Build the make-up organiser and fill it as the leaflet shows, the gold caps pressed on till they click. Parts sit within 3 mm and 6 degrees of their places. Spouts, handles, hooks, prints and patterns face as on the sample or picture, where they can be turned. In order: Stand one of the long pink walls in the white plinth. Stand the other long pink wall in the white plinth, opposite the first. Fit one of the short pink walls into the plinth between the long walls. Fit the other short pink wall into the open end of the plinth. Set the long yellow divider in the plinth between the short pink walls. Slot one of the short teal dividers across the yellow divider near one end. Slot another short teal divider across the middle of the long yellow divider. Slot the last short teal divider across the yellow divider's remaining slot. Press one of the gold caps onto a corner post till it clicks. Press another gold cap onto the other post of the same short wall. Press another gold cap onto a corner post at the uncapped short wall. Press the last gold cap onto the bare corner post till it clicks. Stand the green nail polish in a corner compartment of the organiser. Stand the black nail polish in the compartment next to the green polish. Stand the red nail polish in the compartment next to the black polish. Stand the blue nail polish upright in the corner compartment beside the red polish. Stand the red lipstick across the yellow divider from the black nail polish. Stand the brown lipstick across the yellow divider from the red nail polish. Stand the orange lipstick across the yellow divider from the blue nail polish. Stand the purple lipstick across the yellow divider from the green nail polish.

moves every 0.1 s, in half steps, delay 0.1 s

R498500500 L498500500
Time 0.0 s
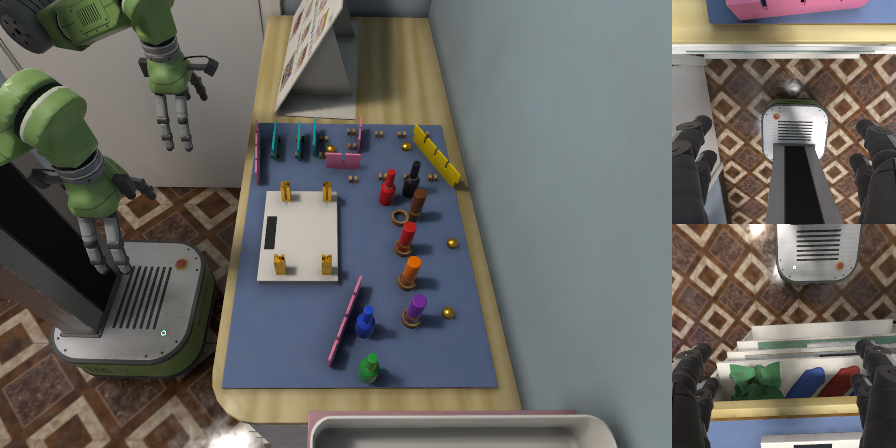C556 R417646343500600500501500600126t518426647i518574647m482574647r482426647e344609342 L428646411500600500498500400126t518574647i518426647m482426647r482574647e361610437

R498494500 L498494500
R498480500e500480500 L498478500e500480500
R498462500e500464500 L498462500e500464500
R498450500e502456500 L498452500e500452500
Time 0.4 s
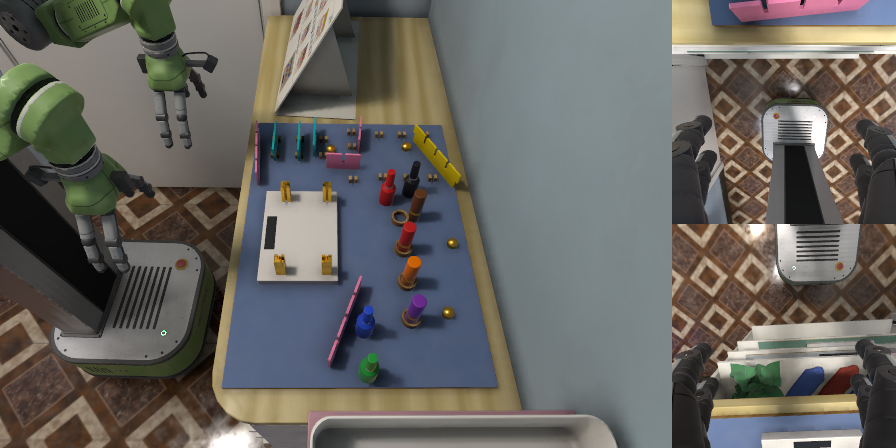C556 R417642343500600500501500600126t518426647i518574647m482574647r482426647e344605342 L428642410500600500498500400126t518574647i518426647m482426647r482574647e361606437

R498448500e502456500 L498448500e500450500
R498450500e502454500 L498450500e500452500
R498462500e498456500 L498462500e500462500
R498480500e498472500 L498480500e500478500
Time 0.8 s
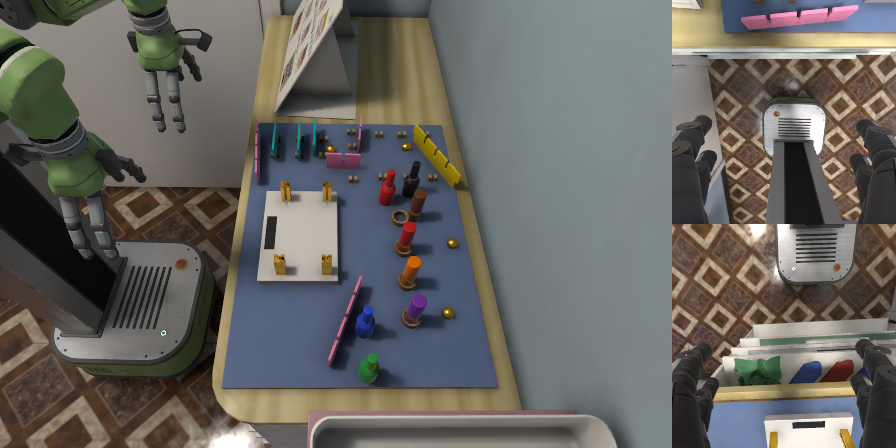C556 R417632343500600500501500600126t518426647i518574647m482574647r482426647e345597342 L428633410500600500498500400126t518574647i518426647m482426647r482574647e361598437

hold
hold
hold
hold
hold
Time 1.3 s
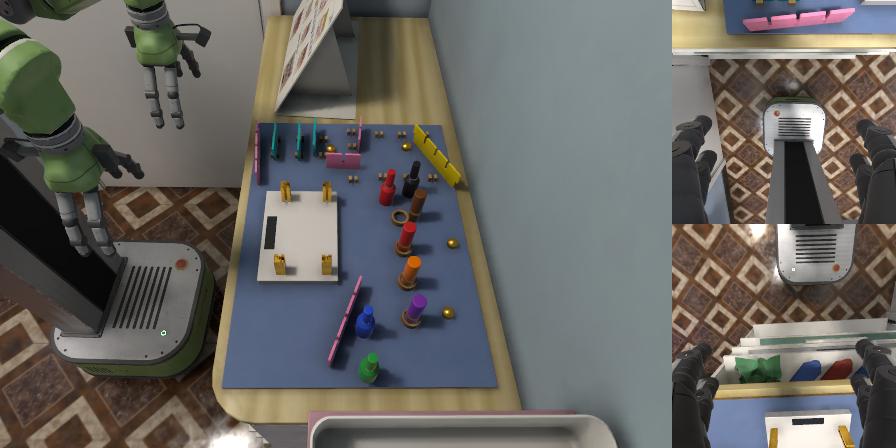C556 R417631343500600500501500600126t518426647i518574647m482574647r482426647e344594342 L428631410500600500498500400126t518574647i518426647m482426647r482574647e361595437

B504497500
B513489501
B525480503
B536471505
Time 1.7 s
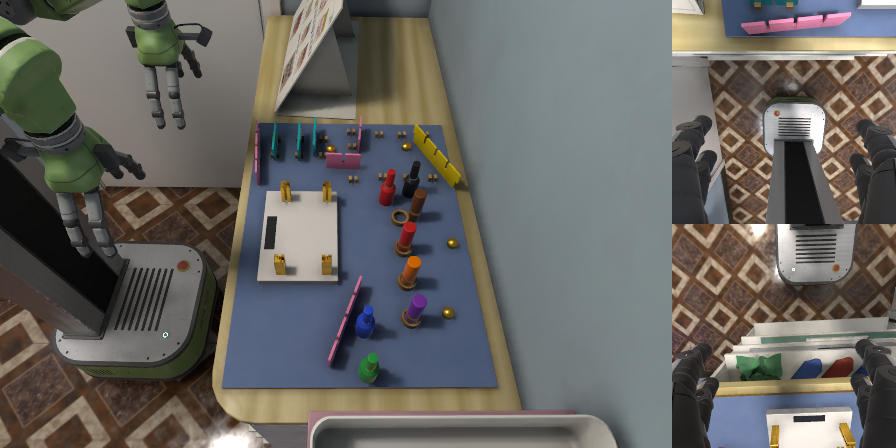C556 R419630341501600499501501600126t518426647i518574647m482574647r482426647e346594340 L430631409500600499498499400126t518574647i518426647m482426647r482574647e363595436

B544466505
B547462505
R506502497 B546463505
B542467505
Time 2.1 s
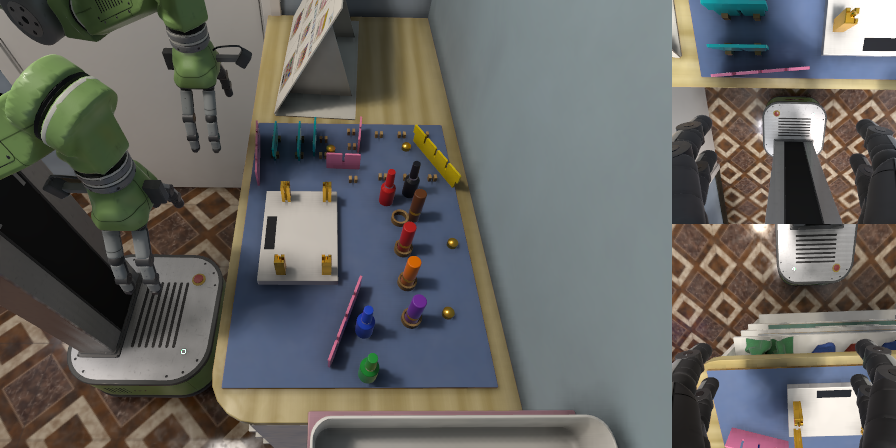C556 R443632324500600500499500600126t518426647i518574647m482574647r482426647e369594322 L452632392499600500500500400126t518574647i518426647m482426647r482574647e384595418

B535473504
B524481502
B511491501
hold
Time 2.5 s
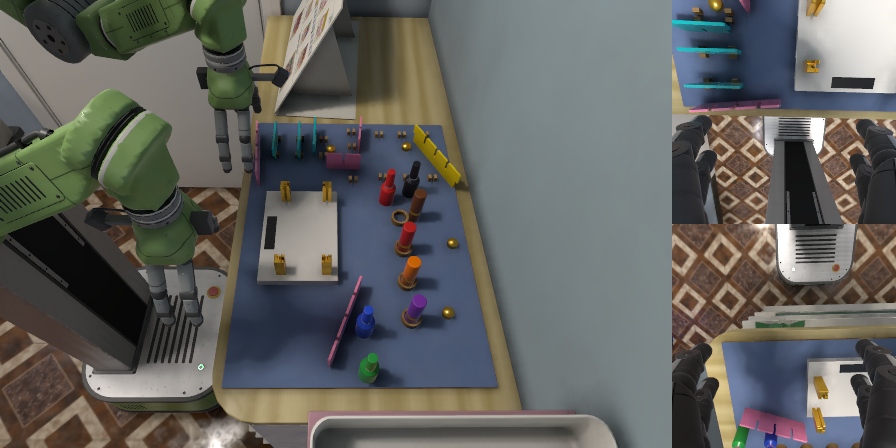C556 R454632316500600500499500600126t518426647i518574647m482574647r482426647e379594314 L463631384499600500501500400126t518574647i518426647m482426647r482574647e394595411

hold
Rt500504500i500496500m500496500r500504500 L495498507500496500500t500496500i500504500m500504500r500496500 B500500500
Rt500509500i500491500m500491500r500509500 L501502504500488500500t500490500i500510500m500510500r500490500
Rt500512500i500489500m500489500r500511500 L507514507500470500500t500488500i500512500m500512500r500488500
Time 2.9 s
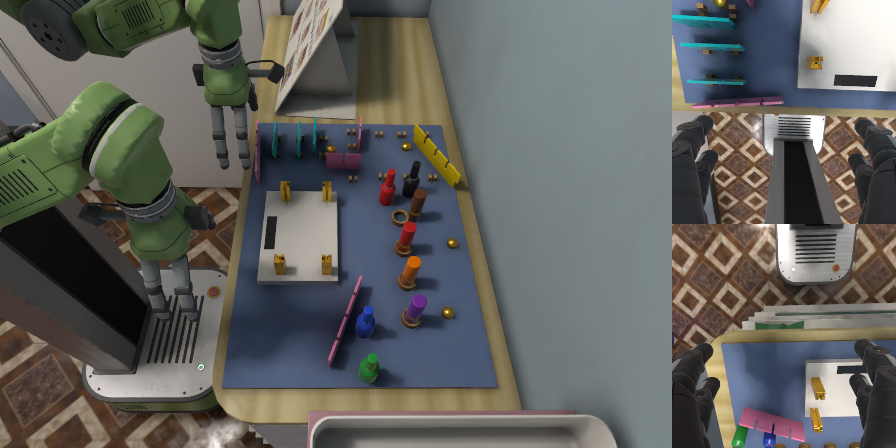C556 R452631318500600500498500600126t518429647i518571647m482571647r482429647e380594314 L461631386500600500503500400126t518571647i518429647m482429647r482571647e394595410

Rt500510500i500489500m500489500r500511500 L506524513500452498500t500490500i500511500m500511500r500489500
Rt500507500i500489500m500489500r500511500 L501528524500436498500t500493500i500511500m500511500r500489500e489528506
Rt500505500i500489500m500489500r500511500 L496530531500426498500t500495500i500511500m500511500r500489500e483518508
Rt500505500i500489500m500489500r500511500 L493532535499422496500t500495500i500511500m500511500r500489500e479512509
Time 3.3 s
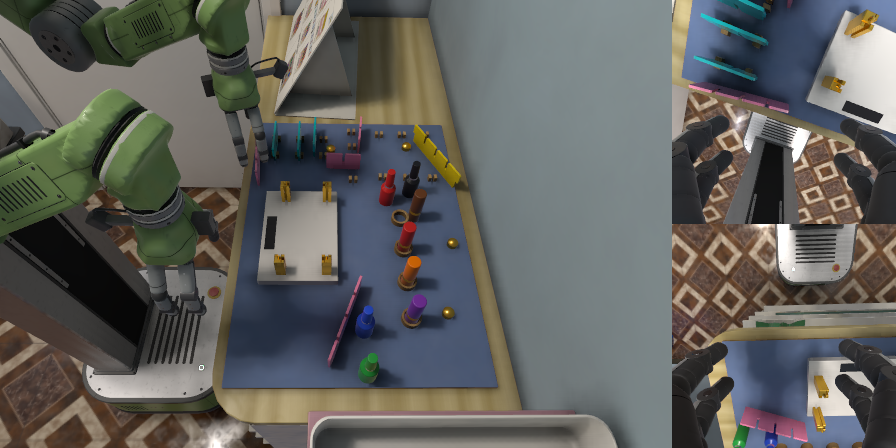C556 R454631316500600500499500600099t518442647i518557647m482557647r482444647e381594314 L463636389501600500540500408099t518558647i518444647m482444647r482556647e393600411

Rt500506500i500489500m500489500r500511500 L495532535499420496500t500494500i500511500m500511500r500489500e479512507
Rt500507500i500489500m500489500r500511500 L498534533499420496500t500493500i500511500m500511500r500489500e485520506
Rt500508500i500489500m500489500r500511500e502502500 L500534530499420496500t500492500i500511500m500511500r500489500e488532504
Rt500509500i500489500m500489500r500511500 L500532530497420496500t500491500i500512500m500512500r500488500
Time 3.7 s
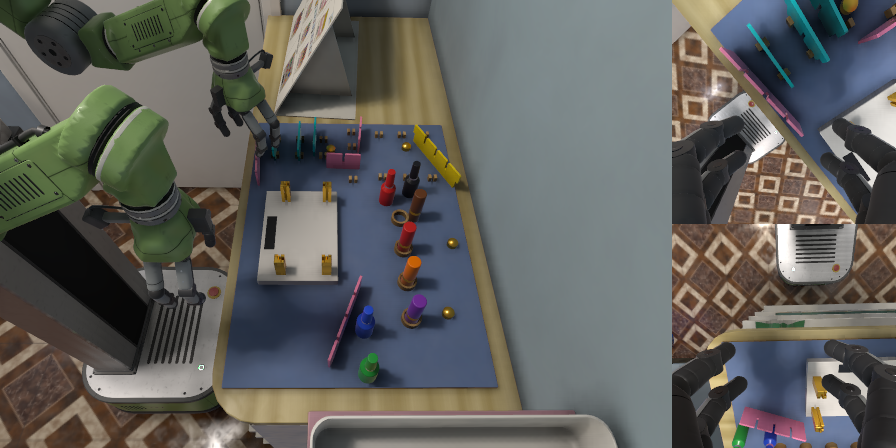C556 R453631317500600500498500600078t518449647i518543647m482543647r482457647e381594314 L462643396503600500584498445077t518550647i518457647m482457647r482543647e389603412

Rt500509500i500488500m500488500r500512500 L500532530498420498500t500491500i500512500m500512500r500488500
Rt500509500i500488500m500488500r500512500 L498530529498430498500t500491500i500512500m500512500r500488500
Rt500509500i500487500m500487500r500513500 L497524525498442498500t500490500i500513500m500513500r500487500
Rt500512499i500494499m500494499r500506499 L498516516498462498500t500488500i500506500m500506500r500494500
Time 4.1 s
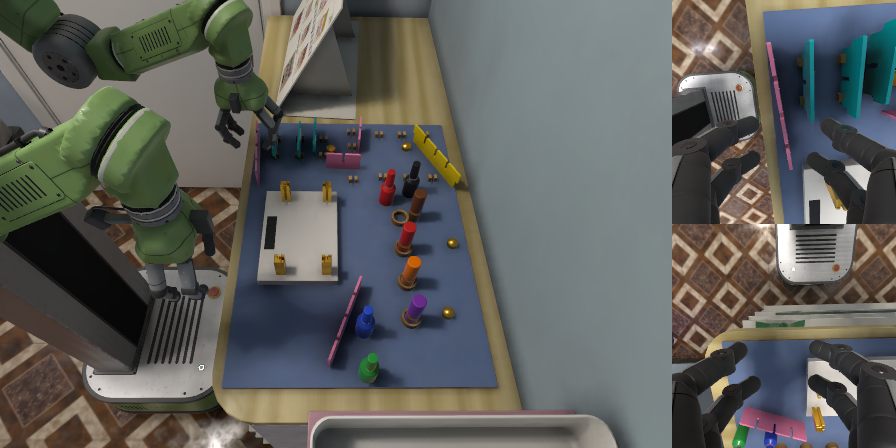C556 R453631317500600500498500600053t518461647i518529647m482529647r482471647e381594314 L462650402504600500600496496052t518539647i518471647m482471647r482529647e387611413

Rt500512499i500494499m500494499r500506499 L499510506500480498500t500488500i500506500m500506500r500494500
Rt500512500 L498502502t500488500
Rt500502500i500493499m500493499r500507499 L498500500t500493498i500514496m500514496r500486496
Rt500511496i500479493m500479493r500521493 Lt500498500i500501500m500501500r500499500
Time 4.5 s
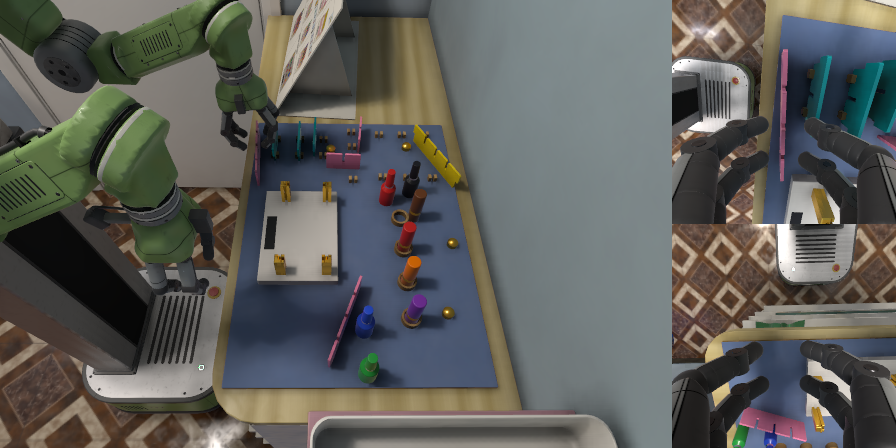C556 R453631317500600500499500600031t518475647i518522646m482522646r482478646e381594314 L462652404505600500599495510029t518524647i518479647m482479647r482521647e386613413

Rt500504500i500500501m500500501r500500501 L498500500500500500500t500498500
Rt500509498i500492497m500492497r500508497 L498500500i500500501m500500501r500501501
Rt500498502i500510503m500510503r500490503 L498512500t500495500i500504500m500504500r500496500
L500526500t500495500i500505500m500505500r500495500
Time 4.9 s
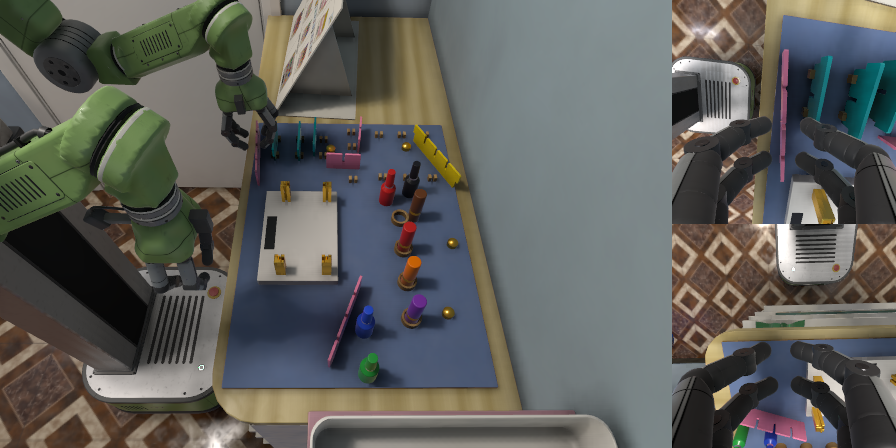C556 R453631317500600500499500600015t518482645i518513644m482513644r482487644e381594314 L462653404505600500599495510022t518520647i518483646m482483646r482518646e386614413

L498530500t500495500i500505500m500505500r500495500
L498526500t500495500i500505500m500505500r500495500
L498518500t500495500i500505500m500505500r500495500
L498510500t500495500i500505500m500505500r500495500
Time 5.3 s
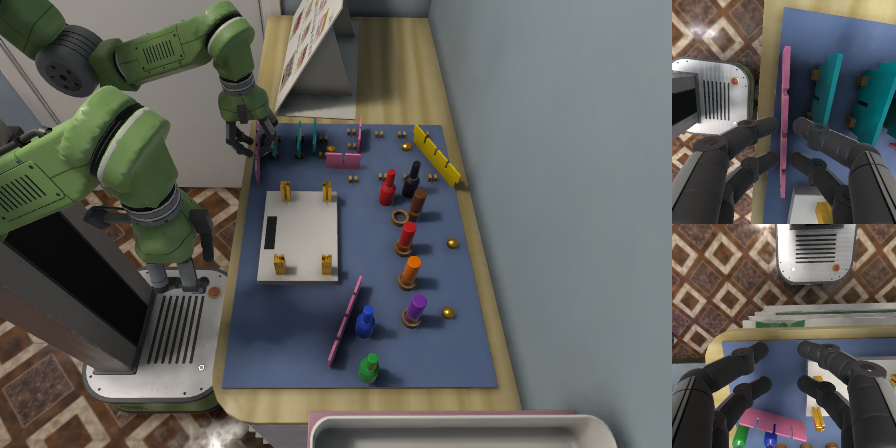C556 R453631317500600500499500600025t518479646i518520646m482520646r482480646e381594314 L462658404505600500599495510011t518515647i518488647m482488647r482512647e385616413

Lt500495500i500505500m500505500r500495500
Lt500495500i500505500m500505500r500495500
Lt500495500i500501500m500501500r500500499
Lt500495498i500509496m500509496r500491496
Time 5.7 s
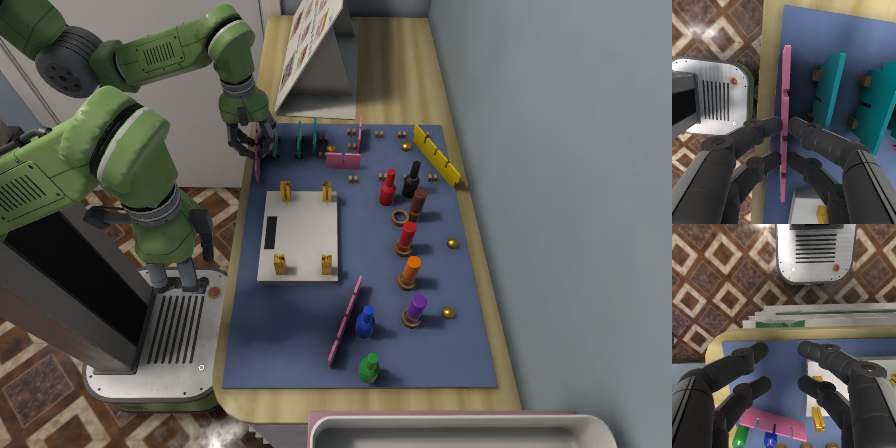C556 R453631317500600500499500600026t518479646i518521646m482521646r482480646e381594314 L462659404505600500599495510002t518509647i518492647m482492647r482509647e385616413

Lt500484491i500525486m500525486r500475486
Lt500474483i500538473m500538473r500462474
Lt500472481i500540469m500540469r500460470
Lt500473482
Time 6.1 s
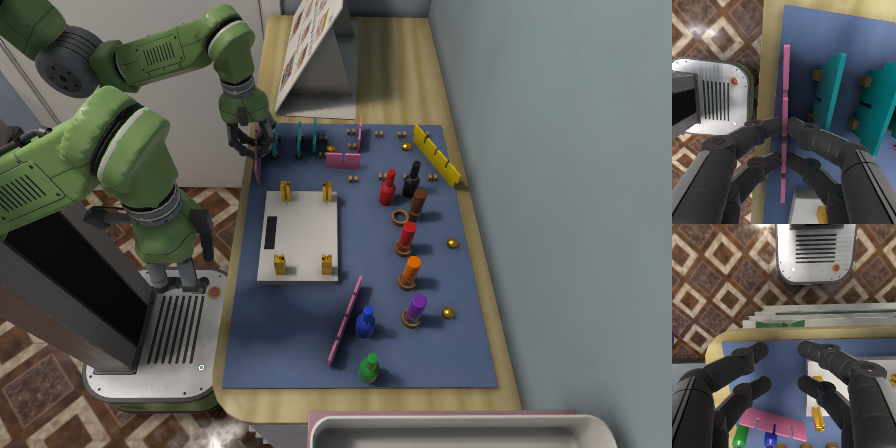C556 R453631317500600500499500600026t518479646i518521646m482521646r482479646e381594314 L462659404505600500599495510000t518507646i518493646m482493646r482507646e385616413

Lr500461471
Lm500539470
L500494500
L500482500
L499460496
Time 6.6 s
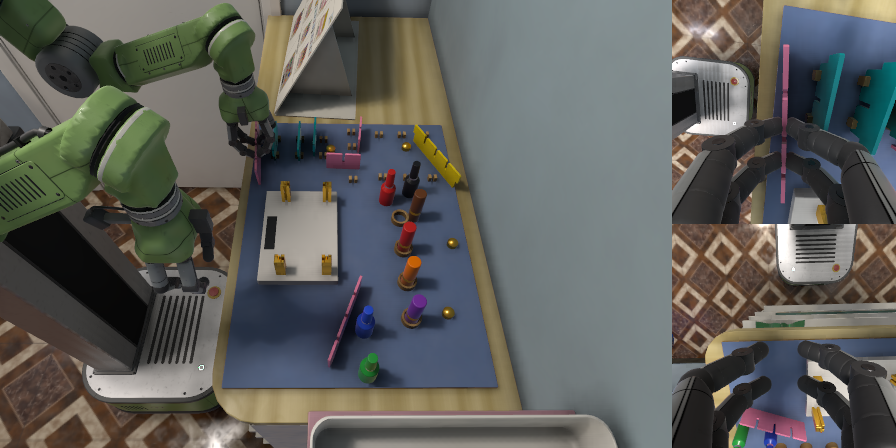C556 R453631317500600500499500600026t518479646i518521646m482521646r482479646e381594314 L462657404505600500599495510000t518507645i518493646m482493646r482507646e385616413

L502432488
L510416466500502502500
L520420441500504502500
L529440417500504502500
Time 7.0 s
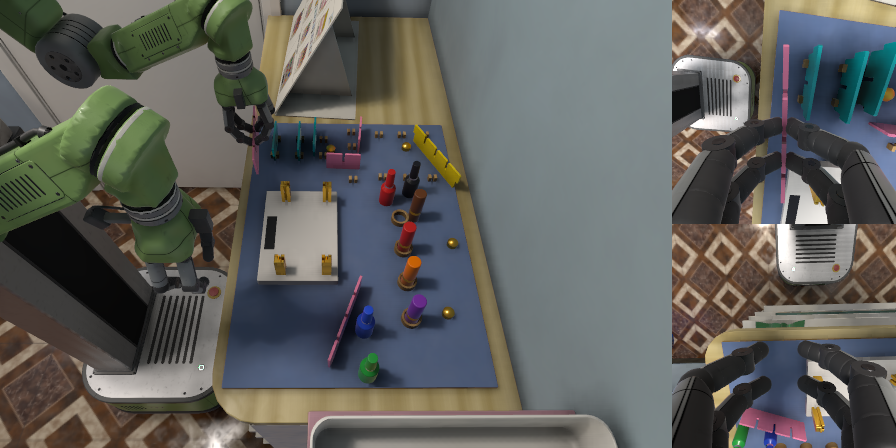C556 R453631317500600500499500600026t518479646i518521646m482521646r482479646e381594314 L464642397505600501600495509000t518507645i518493646m482493646r482507646e392608412

L534470403501504504500
L535490397499506504500
L537498396498506502500
L537500396498506502500
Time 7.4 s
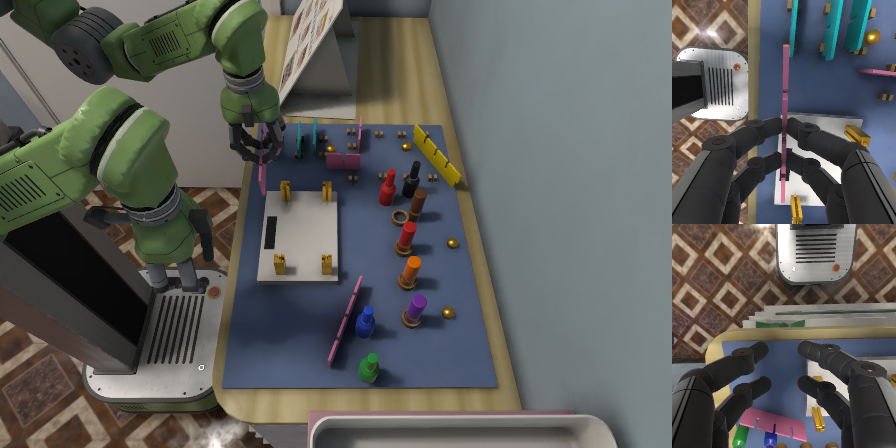C556 R453631317500600500498500600026t518479646i518521646m482521646r482479646e381594314 L472638376502600501600498505000t518507645i518493646m482493646r482507646e405604405

L535500399498504502500
L530500407498504502500
L524502424498504500500
L518508449
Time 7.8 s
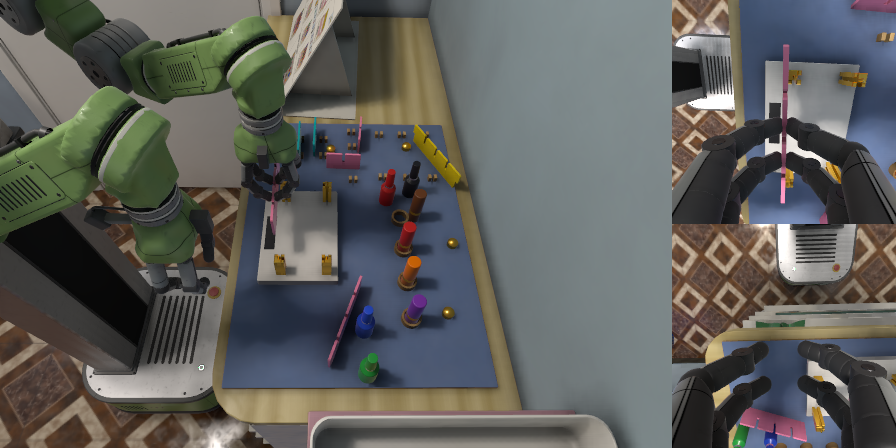C556 R453631317500600500498500600026t518479646i518521646m482521646r482479646e381594314 L479639357500600501600500502000t518507645i518493646m482493646r482507646e417602394

L509514475
L501514494
Le491464507
L498500502
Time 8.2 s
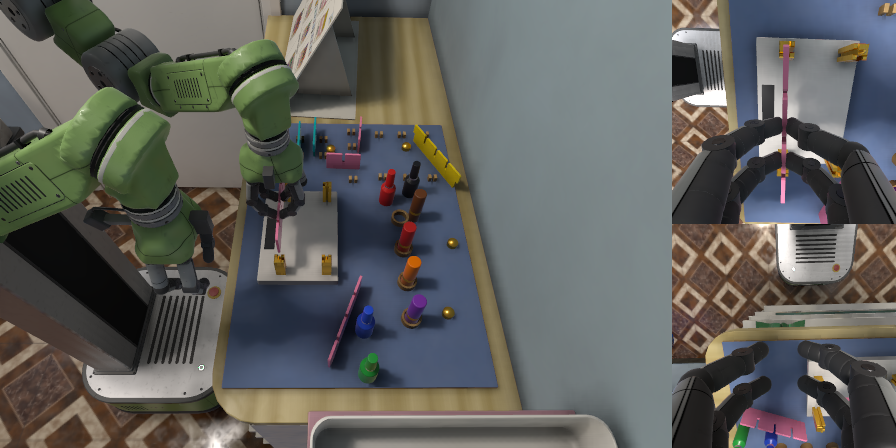C556 R453631317500600500499500600026t518479646i518521646m482521646r482479646e381594314 L480641353500600501600500501000t518507645i518493646m482493646r482507646e419604392

hold
hold
L500504500498502502500
L500508500
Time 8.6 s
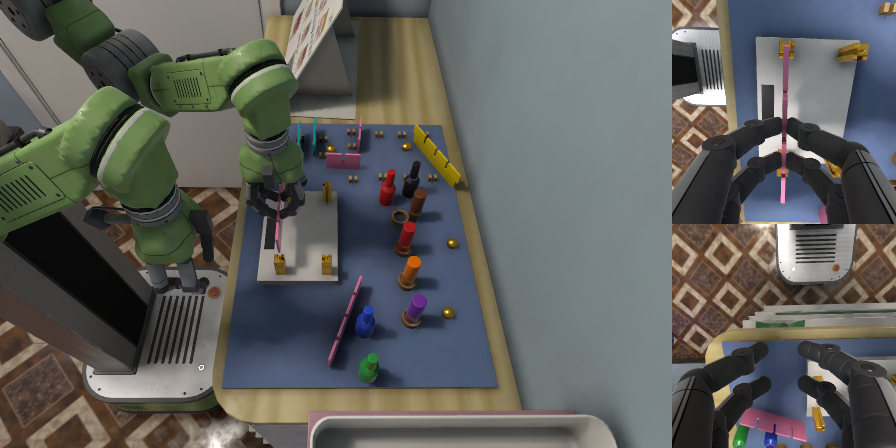C556 R453631317500600500499500600026t518479646i518521646m482521646r482479646e381594314 L480641353500600500600500501000t518507645i518493646m482493646r482507646e419604392

L498510502
L498510502e498502502
L498512502e498498502
L498510500e498500502
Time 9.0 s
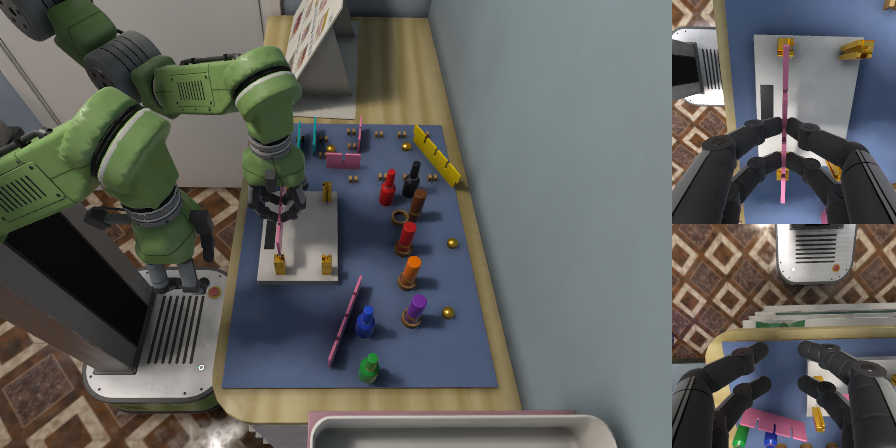C556 R453631317500600500499500600026t518479646i518521646m482521646r482479646e381594314 L481644353499600500600501500000t518507645i518493646m482493646r482507646e419604392

Le500502502
L498502500
hold
Lr500462472
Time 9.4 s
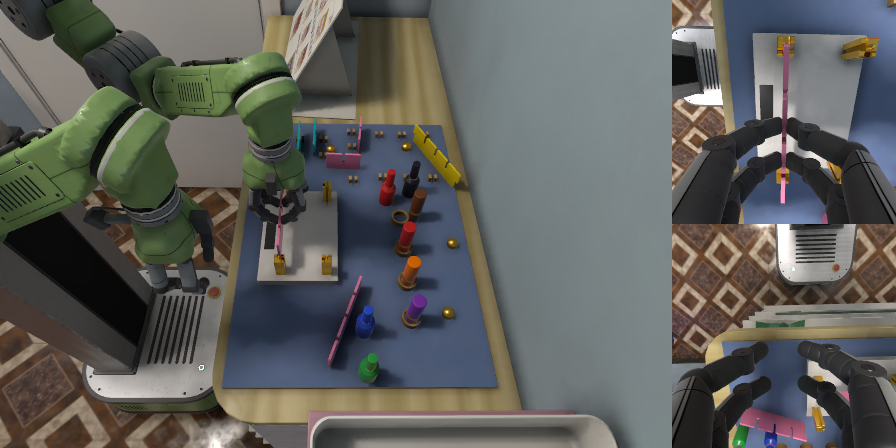C556 R453631317500600500499500600026t518479646i518521646m482521646r482479646e381594314 L480645353499600500600501500000t518507645i518493646m482493646r482507646e419605393

L498498502
hold
hold
L496496503
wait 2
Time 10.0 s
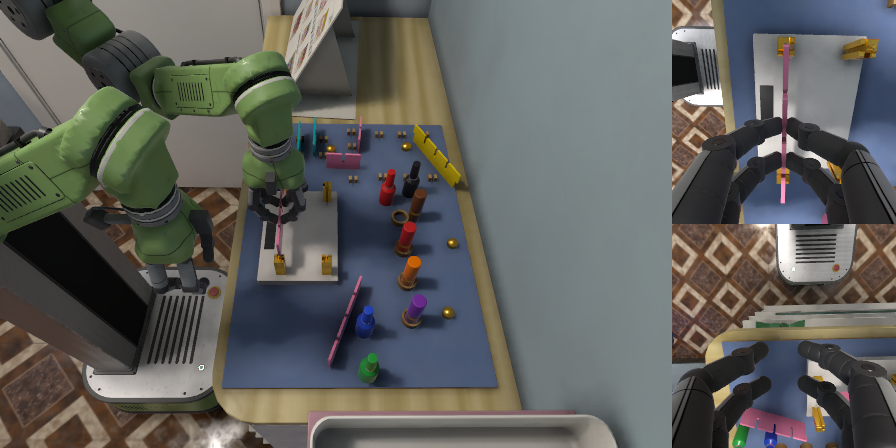C556 R453631317500600500499500600026t518479646i518521646m482521646r482479646e381594314 L480645353499600500600501500000t518507645i518493646m482494646r482507646e419605393

hold
L498516502
L498532502
L498538502
L498538502
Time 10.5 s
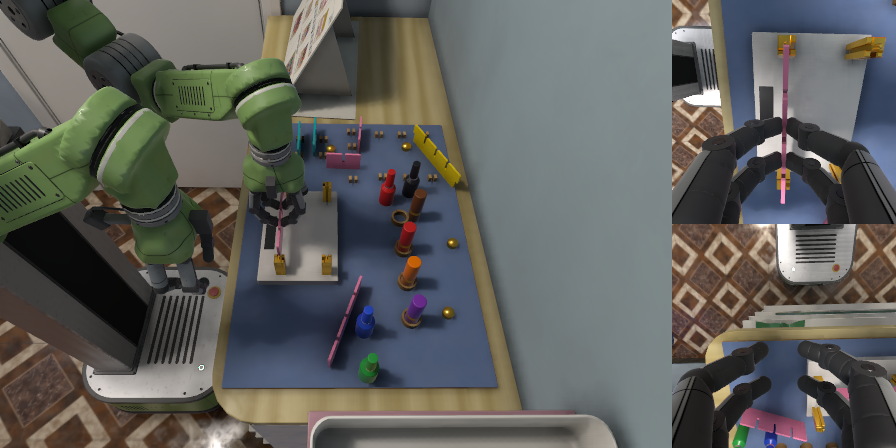C556 R453631317500600500499500600026t518479646i518521646m482521646r482479646e381594314 L480648353499600500600501500000t518507645i518493646m482494646r482507646e418607393

L498530502
L498520502
hold
L498502502
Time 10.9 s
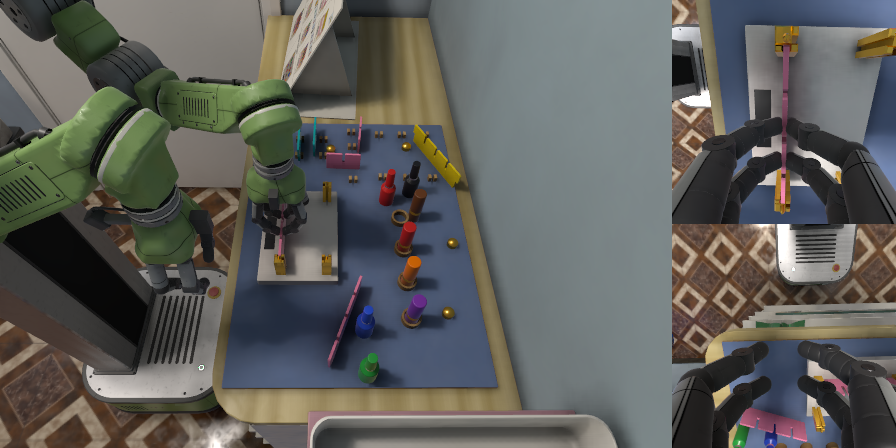C556 R453631317500600500499500600026t518479646i518521646m482521646r482479646e381594314 L480655353499600500600501500000t518507645i518493646m482494646r482507646e418610393

hold
hold
R502498500500504500500t500505500i500496500m500496500r500504500e508508501 Lt500486493i500523488m500523488r500478489
R510496499500512500500e514508500 Lt500499500i500501500m500501500r500499500
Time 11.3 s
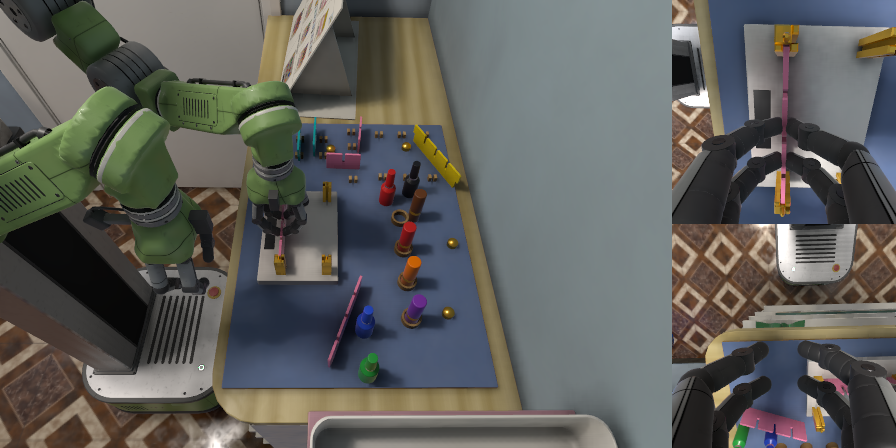C556 R453631317500600500500500600024t518480647i518520646m482520646r482480646e381595314 L480655353499600500600501500000t518507646i518493646m482493646r482507646e418610393

R526496495500530498500t500505500i500496500m500496500r500504500e526504501 Lt500501500i500499500m500499500r500501500
R543496488499548496500t500503499i500495499m500495499r500505499e540506501 Lt500501500i500499500m500499500r500501500
R558498484499564494500t500512495i500483493m500483493r500517493e553512501 Lt500501499i500499499m500499499r500501499e498494502
R568498481499574494500t500502499i500497499m500497499r500503499e559510500 L498498500t500502499i500498499m500498499r500502499
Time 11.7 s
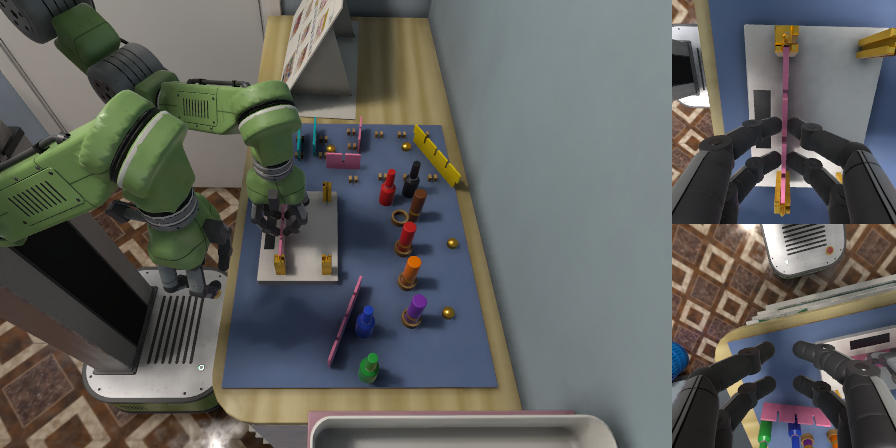C556 R462631314502600499531500595008t518488645i518512645m482512645r482488645e389596314 L480655353499600500600501500003t518509646i518491647m482491646r482510646e418610393

R572498480499578492500t500507498i500491497m500491497r500509497e562506498 L498488500t500503499i500498499m500498499r500502499
R572498480501580492500t500494503i500508504m500508504r500492504e562504498 L499474504t500502500i500498500m500498500r500502500
R570498479501580490500e558498496 L498450516i500497501m500497501e502490500
R570498479503580490500 L498436533t500501501r500502501
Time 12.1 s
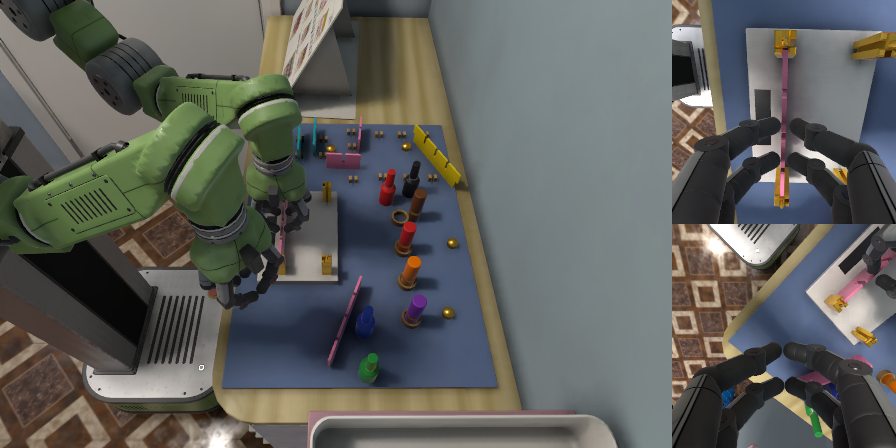C556 R478631310505600498578497562009t518487646i518512646m482512646r482488646e403596314 L481650354499600500600501500008t518512645i518488646m482489646r482512646e418608394

R572498480503580490500 L500448561t500501501
R572500480505580489500 L501470587
R572514480505580489500 L502490605m500499500
R570530481505578489500 L502496611
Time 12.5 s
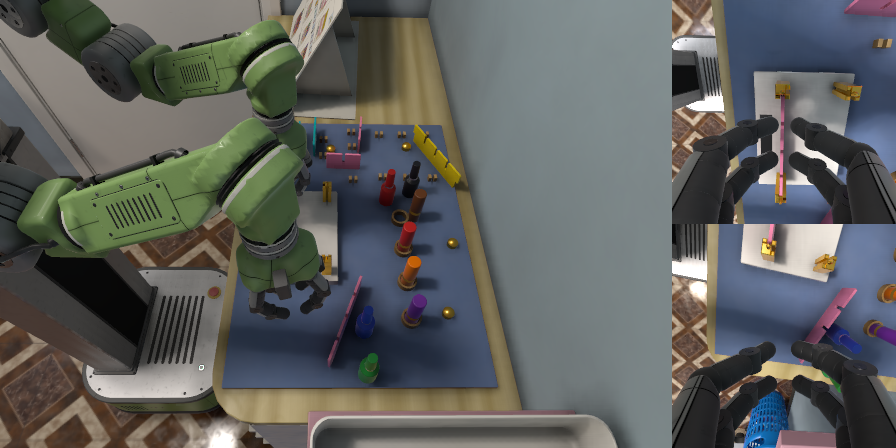C556 R494632305509599497599491509014t518485647i518515647m482515647r482485647e414594312 L481642370500600499600500500010t518513646i518487647m482487647r482513646e415605400

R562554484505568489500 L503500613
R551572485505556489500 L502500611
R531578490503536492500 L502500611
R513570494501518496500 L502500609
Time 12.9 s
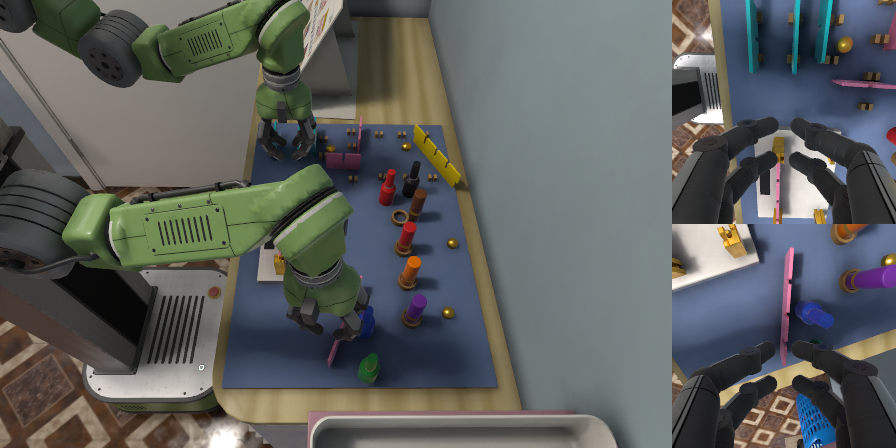C556 R504644302512599495595487470014t518485647i518515647m482515647r482485647e420596311 L482642391499600499600501500010t518513646i518487647m482486647r482513646e411605407

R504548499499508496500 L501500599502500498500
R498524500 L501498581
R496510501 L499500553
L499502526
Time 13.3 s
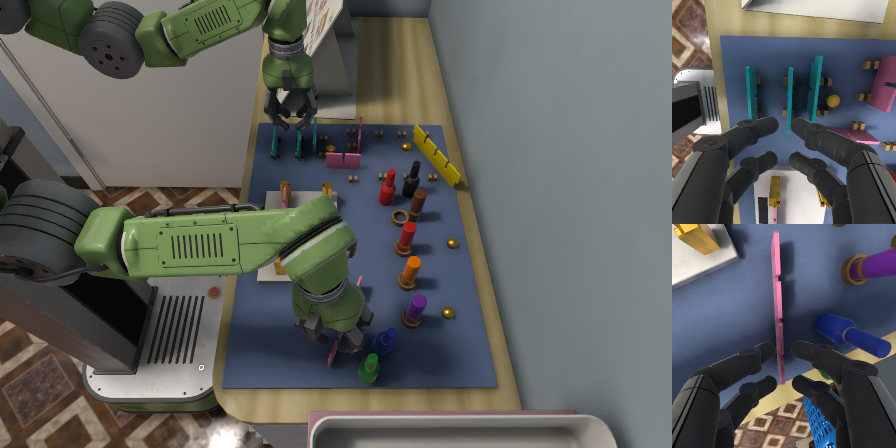C556 R506652301514599495592485465014t518485647i518515647m482515647r482485647e420600311 L483642411500600499600500500010t518513646i518487647m482486647r482513646e409604412

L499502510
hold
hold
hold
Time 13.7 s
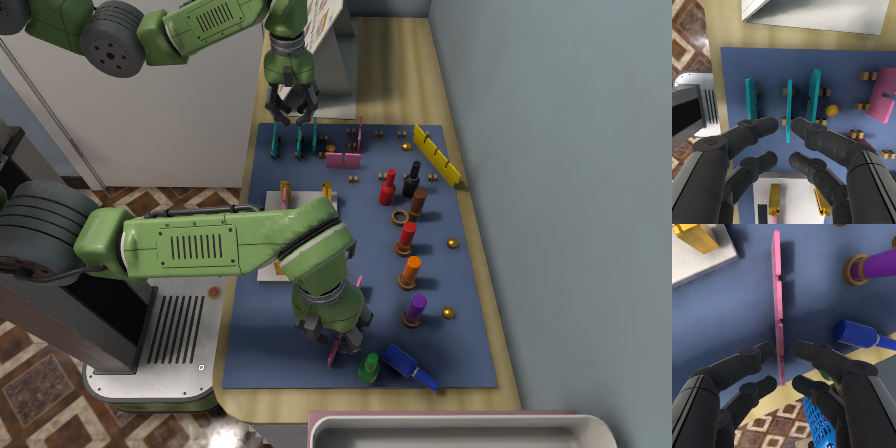C556 R506653301514599495592485465014t518485647i518515647m482515647r482485647e420601311 L483643412500600500600500501010t518513646i518487647m482486647r482513646e409604413

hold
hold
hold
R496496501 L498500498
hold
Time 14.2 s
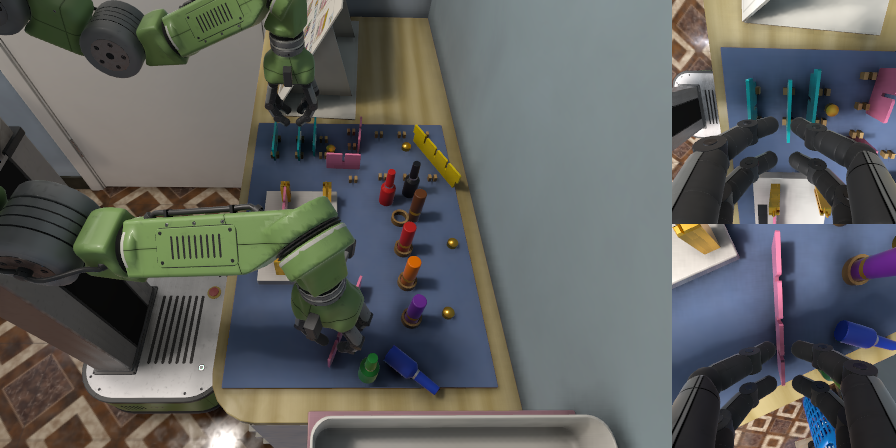C556 R506653301514599495592485465014t518485647i518515647m482515647r482485647e420601311 L483643412500600500600500501010t518513646i518487647m482486647r482513646e409604413

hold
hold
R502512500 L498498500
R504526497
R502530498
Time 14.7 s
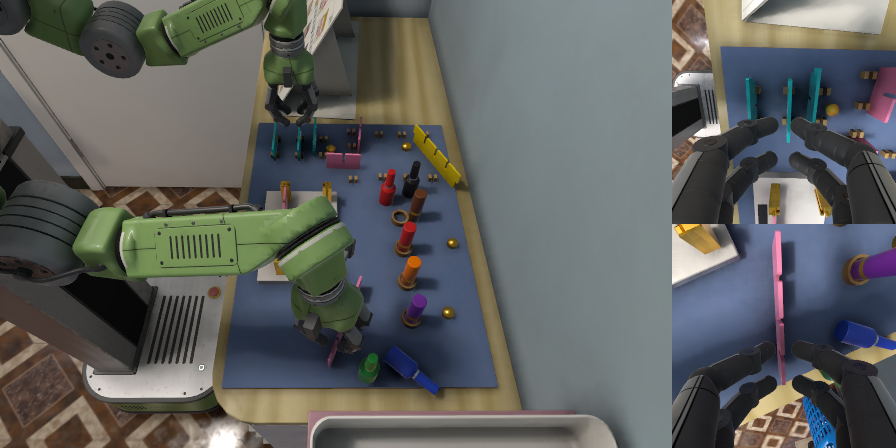C556 R506653302514599495592485465014t518485647i518515647m482515647r482485647e420601311 L483643412500600500600500500010t518513646i518487647m482486647r482513646e409604413

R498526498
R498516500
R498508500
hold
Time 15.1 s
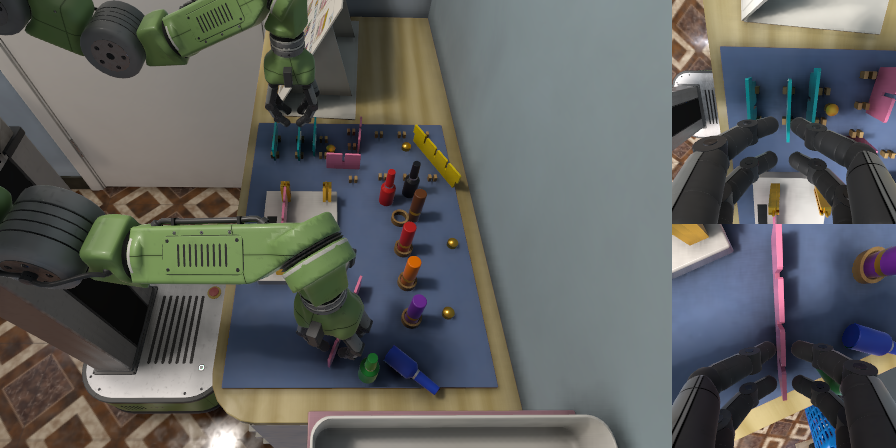C556 R506659301514599495592485465014t518485647i518515647m482515647r482485647e420603311 L483643412500600500600500500010t518513646i518487647m482486647r482513646e409604413

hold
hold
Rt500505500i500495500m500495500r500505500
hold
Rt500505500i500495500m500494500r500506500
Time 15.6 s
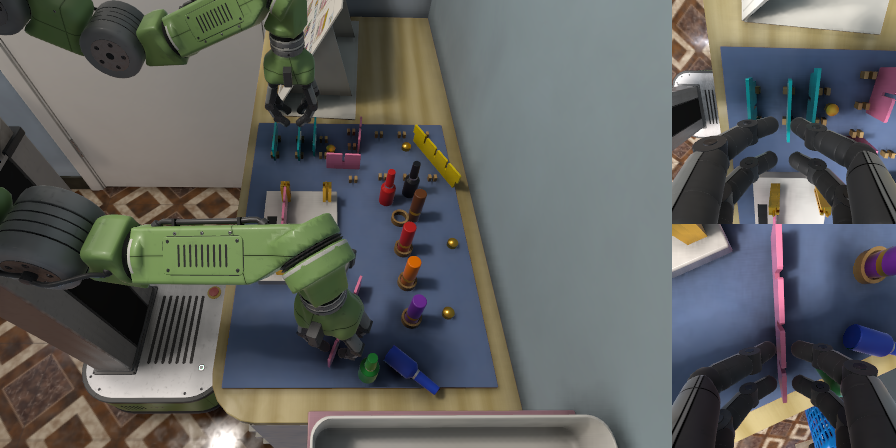C556 R506659301514599495592485465009t518488647i518513647m482513647r482487647e420603311 L483643412500600500600500500010t518513646i518487647m482486647r482513646e409604413

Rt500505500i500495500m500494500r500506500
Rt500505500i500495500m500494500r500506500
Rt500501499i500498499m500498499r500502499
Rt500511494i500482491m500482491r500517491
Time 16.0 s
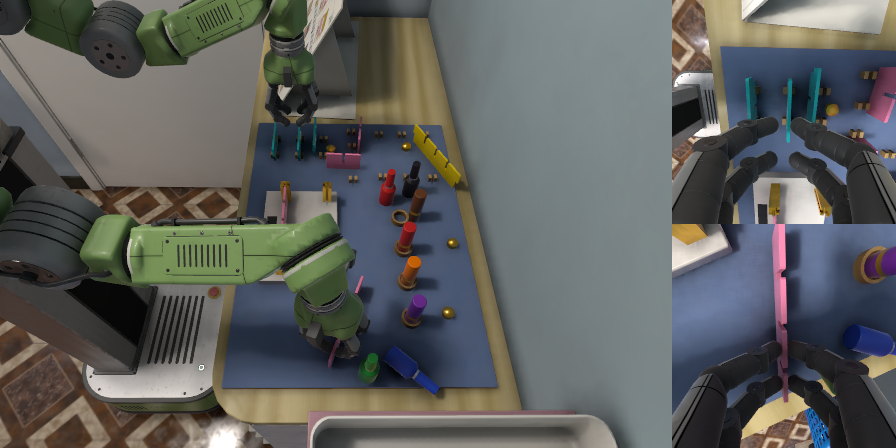C556 R506659301514599495592485465002t518492647i518509648m482509648r482492648e420603311 L483643412500600500600500500010t518513646i518487647m482486647r482513646e409604413

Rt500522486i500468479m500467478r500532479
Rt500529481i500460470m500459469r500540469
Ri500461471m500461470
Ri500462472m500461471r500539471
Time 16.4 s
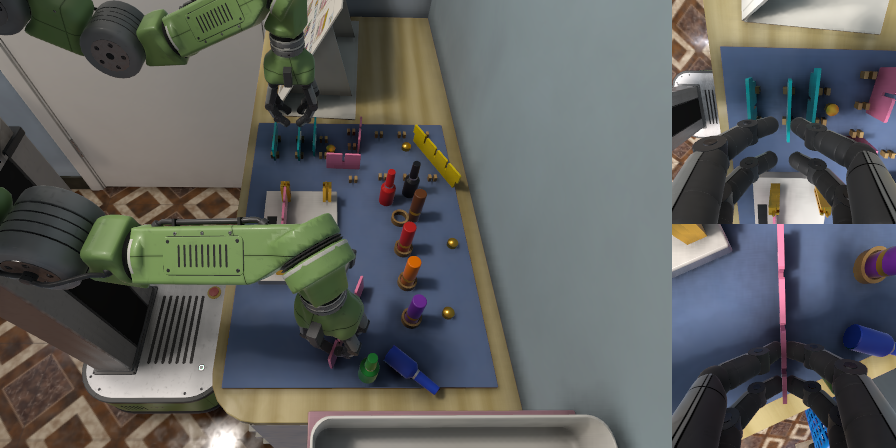C556 R506659301514599495592485465000t518493646i518507646m482507646r482493646e420603311 L483643412500600500600500500010t518513646i518487647m482486647r482513646e409604413

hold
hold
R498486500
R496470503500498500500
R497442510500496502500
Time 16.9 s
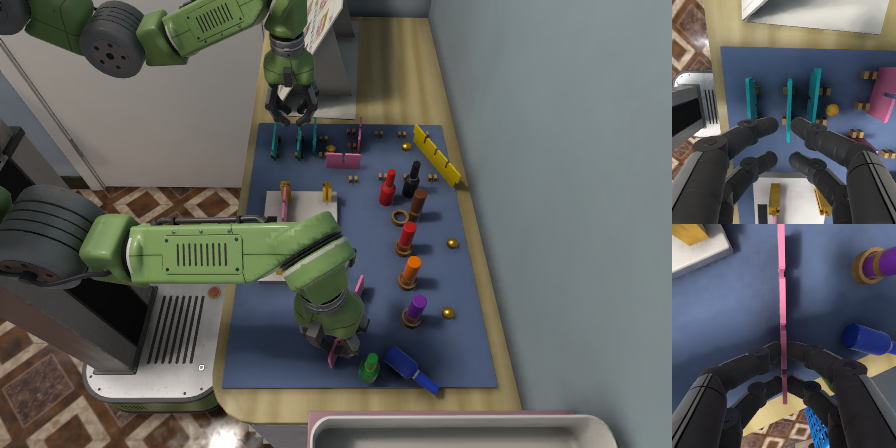C556 R506658301514599495593485465000t518494645i518507646m482507646r482493646e420603311 L483643412500600500600500500010t518513646i518487647m482486647r482513646e409604413

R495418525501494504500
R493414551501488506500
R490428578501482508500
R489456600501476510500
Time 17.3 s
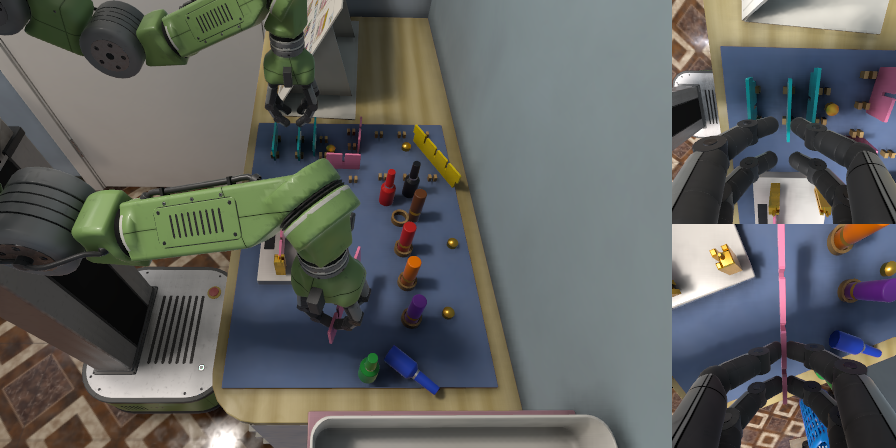C556 R505641311511599496596488473000t518494645i518507646m482507646r482493646e422594314 L483643412500600500600500500010t518513646i518487647m482486647r482513646e409604413

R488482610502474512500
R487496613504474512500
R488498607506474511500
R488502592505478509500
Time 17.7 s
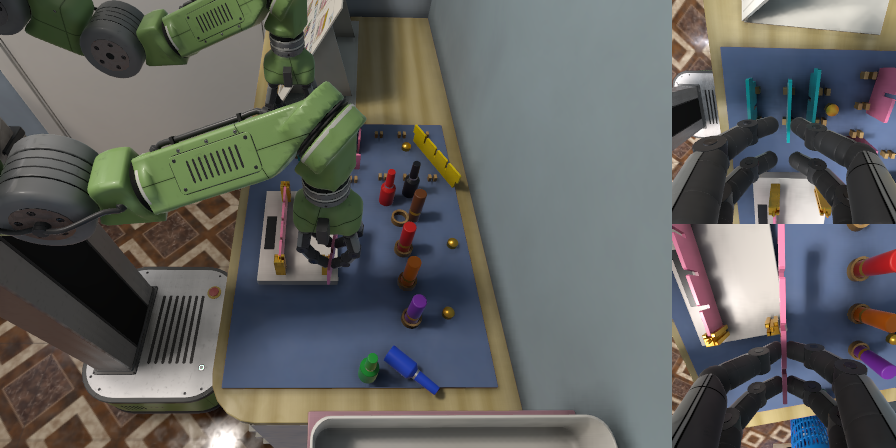C556 R503639334503600499600496492000t518494645i518507646m482507646r482493646e425590321 L483643412500600500600500500010t518513646i518487647m482486647r482513646e409604413

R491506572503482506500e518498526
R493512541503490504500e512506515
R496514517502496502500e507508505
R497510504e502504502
